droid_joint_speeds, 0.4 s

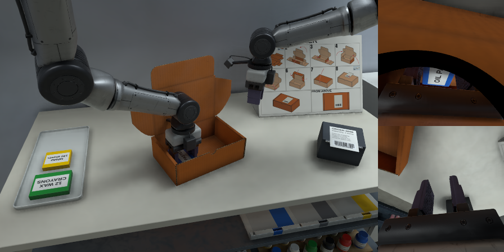R joints -3 51 -52 115 28 -71 12, 231 -276 162, 0 0 -100, 68 -73 0, 30. L joints 17 8 -90 70 19 -64 88, 208 -20 21, 0 0 -100, 13 -99 0, 54. Torso joints 623. Base. Camera -447 237 587, 77 -33 -54, -39 -92 -1

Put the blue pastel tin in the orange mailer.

[0.00, 0.00, 0.00, 0.00, 0.00, 0.00, 0.00, 0.68, -0.01, -0.01, 0.01, -0.03, 0.00, 0.02, 0.00, 0.27, 0.000, 0.000, 0.000, 0.000]
